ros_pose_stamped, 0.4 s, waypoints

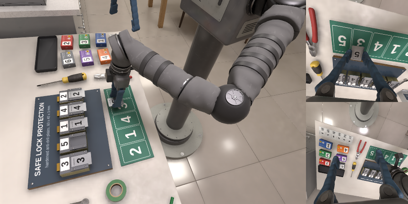R 400 -115 1058, 0 0 -100, -20 98 0, 124. L 531 71 849, 14 -3 -99, 22 97 0, 35. Camera 696 495 1448, -39 -46 -80, -85 52 12
right_pose: {position: {x: 0.3998, y: -0.1151, z: 1.0583}, orientation: {x: -0.098, y: 0.995, z: 0.001, w: 0.000}}
right_gripper: {position: 0.1240}
left_pose: {position: {x: 0.5311, y: 0.0710, z: 0.8494}, orientation: {x: 0.112, y: 0.991, z: -0.009, w: 0.071}}
left_gripper: {position: 0.0352}

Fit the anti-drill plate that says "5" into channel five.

right_pose: {position: {x: 0.3997, y: -0.1151, z: 1.0583}, orientation: {x: -0.098, y: 0.995, z: 0.001, w: 0.000}}
left_pose: {position: {x: 0.6113, y: 0.1735, z: 0.8603}, orientation: {x: 0.126, y: 0.989, z: -0.010, w: 0.072}}
left_gripper: {position: 0.0318}
